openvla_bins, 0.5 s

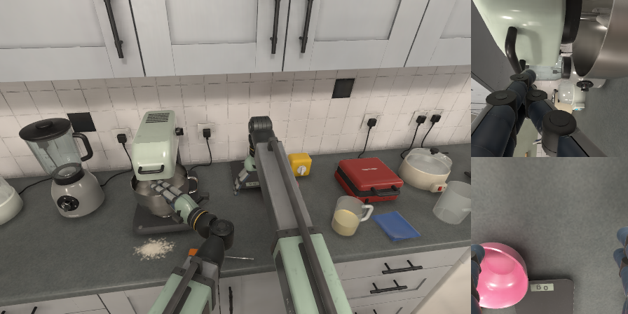R 74 111 864, 0 82 57, -99 7 -11, 126, tips 0 -75 146, 12 74 147, -12 74 147. L -226 108 734, -78 -36 51, -1 82 57, 0, tips 0 -21 144, 12 -22 157, -12 -22 157. Camera 747, 0 -82 -57

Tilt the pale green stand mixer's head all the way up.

128 128 128 128 128 128 255 128 128 128 128 128 128 128 128 128 110 119 140 128 128 128 0 128 130 128 128 125 129 128 127 129
